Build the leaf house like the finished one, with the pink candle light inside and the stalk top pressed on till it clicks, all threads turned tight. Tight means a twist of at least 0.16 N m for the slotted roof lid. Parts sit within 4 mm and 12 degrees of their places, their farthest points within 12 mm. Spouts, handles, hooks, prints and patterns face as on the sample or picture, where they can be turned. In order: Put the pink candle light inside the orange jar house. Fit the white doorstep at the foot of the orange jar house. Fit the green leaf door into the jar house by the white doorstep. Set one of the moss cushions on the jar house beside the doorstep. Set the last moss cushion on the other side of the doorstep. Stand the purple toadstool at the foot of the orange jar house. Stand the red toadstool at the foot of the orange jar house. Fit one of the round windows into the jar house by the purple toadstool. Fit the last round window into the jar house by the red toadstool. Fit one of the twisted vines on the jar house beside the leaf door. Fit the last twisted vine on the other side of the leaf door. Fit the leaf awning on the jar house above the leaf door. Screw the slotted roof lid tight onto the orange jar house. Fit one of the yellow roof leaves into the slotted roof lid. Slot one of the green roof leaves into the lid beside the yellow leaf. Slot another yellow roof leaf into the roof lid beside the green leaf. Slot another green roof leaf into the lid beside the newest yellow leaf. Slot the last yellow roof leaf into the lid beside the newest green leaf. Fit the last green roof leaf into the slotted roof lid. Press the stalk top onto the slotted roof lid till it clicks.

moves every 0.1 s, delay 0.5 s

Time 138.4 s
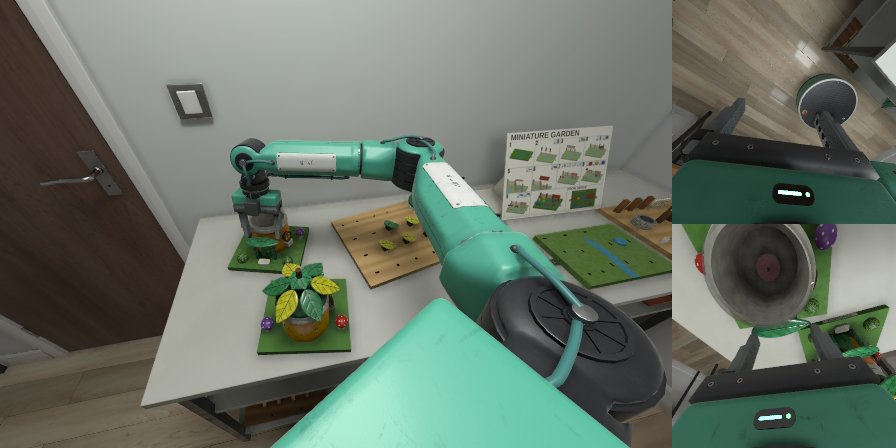C543 R453620372498598482599500489058e547568370 L354578213501600499580500561110e384526125 E462542

R558501528502505499500
R559502528502505499500
R559503528502504500500
R558502529503504500500
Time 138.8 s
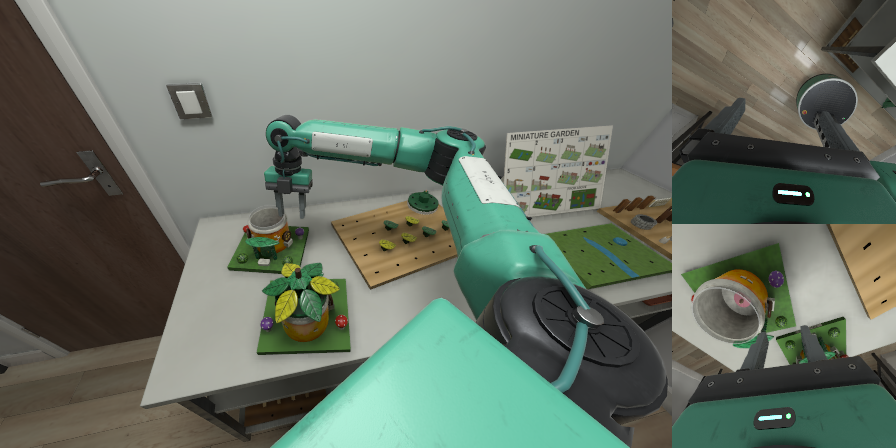C543 R473614381497599485599500484049e562565368 L354577213501600499580500561110e384526125 E462542

R558501529503505499500
R558501528502505499500
R558502528502505499500
R558502528503505498500
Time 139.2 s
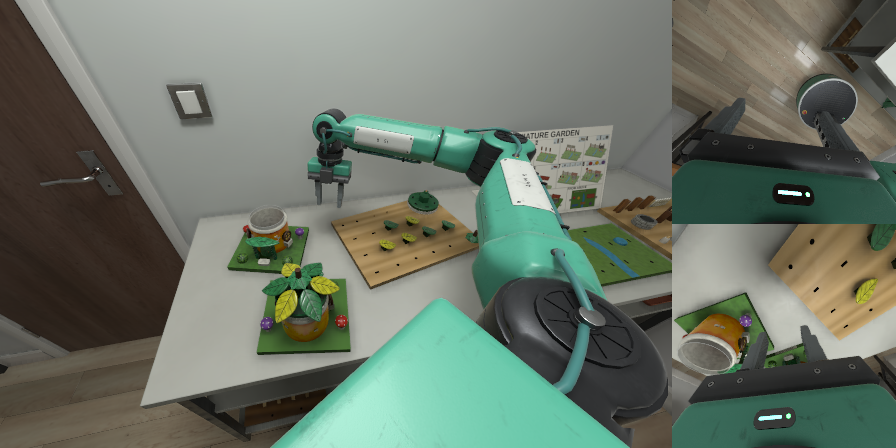C543 R501615395496599488597501476049e587564361 L353577213501600499580500561110e384526125 E462542

R558502528503505499500
R558501528502505499500
R557501527502505499500e514497490
R555503526503504499500e511497492
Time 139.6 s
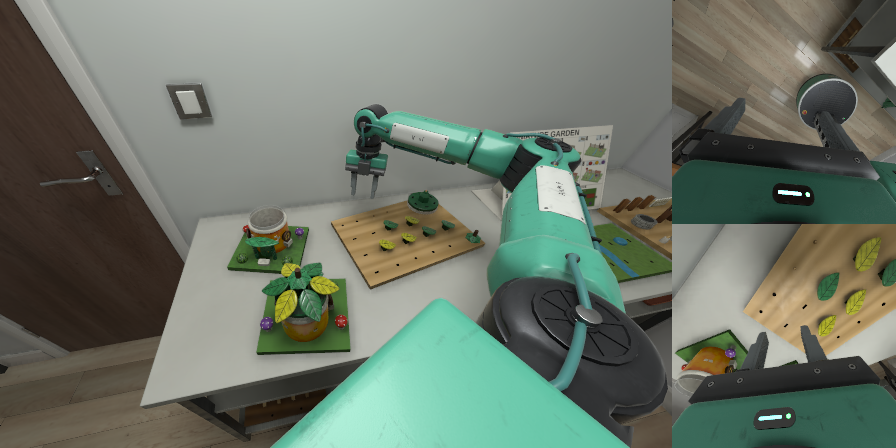C543 R527616408497600492595501468049e601564353 L353577213501600499580500561110e383526125 E462542

R554505526503504499500e507499495
R551509525502504498500
R546512522502504498500
R535517517502503499500
